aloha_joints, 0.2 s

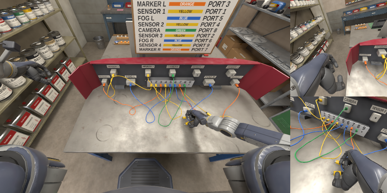R joints 87 85 -135 109 -135 8 -122, 384 -271 821, -1 38 -93, 100 3 1, 16, tips 17 25 106, 17 68 108, 6 43 74, -10 40 66, -22 39 59. L joints 84 73 -53 97 -109 85 -142, 473 446 1104, 19 -33 -93, -87 -50 0, 15, tips 18 -26 106, 17 -69 107, 6 -44 74, -10 -41 66, -22 -40 59. Torso joints 582. Base. Head 0 52. Camera 107 0 1436, 61 0 -79, 0 -100 0
[1.470, 1.278, -0.923, 1.692, -1.908, 1.488, -2.478, 0.16, 0.018, -0.026, 0.106, 0.017, -0.069, 0.107, 0.006, -0.044, 0.074, -0.010, -0.041, 0.066, -0.022, -0.040, 0.059, 1.515, 1.492, -2.354, 1.907, -2.348, 0.146, -2.128, 0.16, 0.017, 0.025, 0.106, 0.017, 0.068, 0.108, 0.006, 0.043, 0.074, -0.010, 0.040, 0.066, -0.022, 0.039, 0.059, 0.582, 0.000, 0.000, 0.000, -0.002, 0.908]

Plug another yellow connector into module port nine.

[1.470, 1.278, -0.923, 1.691, -1.909, 1.487, -2.479, 0.16, 0.018, -0.026, 0.106, 0.017, -0.069, 0.108, 0.006, -0.044, 0.074, -0.010, -0.041, 0.066, -0.021, -0.040, 0.059, 1.480, 1.473, -2.348, 1.869, -2.341, 0.147, -2.124, 0.16, 0.017, 0.024, 0.107, 0.017, 0.068, 0.108, 0.006, 0.043, 0.074, -0.010, 0.040, 0.066, -0.021, 0.039, 0.060, 0.582, 0.000, 0.000, 0.000, -0.005, 0.907]
